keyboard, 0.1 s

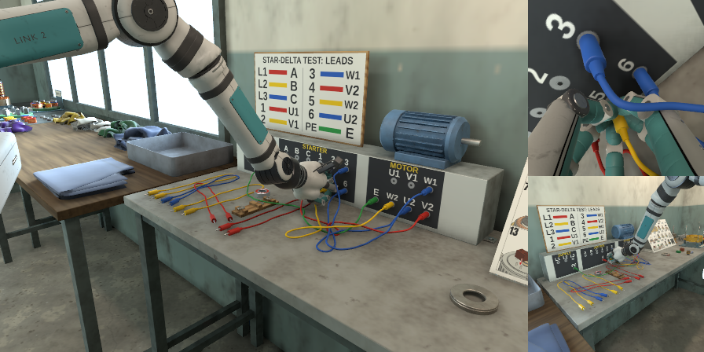R 167 359 1003, 59 43 68, -49 86 -12, 8, tips 0 -9 142, 10 -4 146, 10 9 144, -9 10 144, -9 -3 146. Camera 403, 0 31 95, 100 1 0

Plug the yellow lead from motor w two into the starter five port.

> d2 w1 z2
